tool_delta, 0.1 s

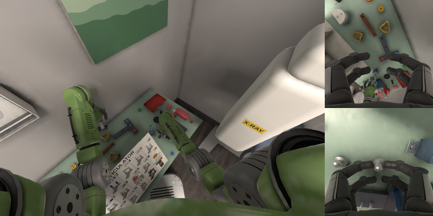R 26 875 346, 0 100 0, -85 0 52, 20, tips 19 -18 129, 18 18 129, -18 13 127, -18 -13 127. L -339 618 308, 0 100 0, -27 0 96, 37, tips 18 26 130, 18 -26 131, -18 -26 130, -18 26 130. Base. Head -7 56. Camera 1683, 0 83 56, 100 0 0

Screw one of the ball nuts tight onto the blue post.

R499499464500500497485t500503499i500498500m500500501r500500501 L500500500500500500499t500499499i500501499m500501500r500500500 B500500500
